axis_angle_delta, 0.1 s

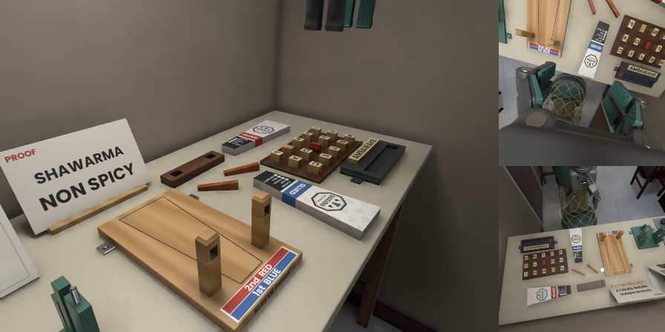R 649 -22 346, 0 0 -100, 0 -100 0, 92. Camera 456 427 361, 55 -70 -46, -78 -62 1

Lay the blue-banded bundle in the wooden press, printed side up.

position: 2.5 -3.2 -1.6; gripper: 9.2
